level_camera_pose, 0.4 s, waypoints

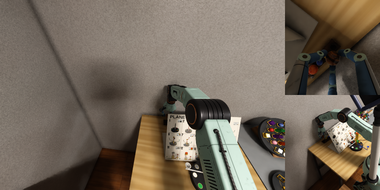R 203 639 556, 0 100 -1, -6 1 100, 34, tips 0 -24 146, 22 13 146, -22 13 147. Base. Camera 733, 0 61 79, 100 0 0
R551660389500600499494501600034t500500500i500500500m500500500 B500500500

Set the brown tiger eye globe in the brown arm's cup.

R556631382499600498510502599018t500504498i494497497m506496497
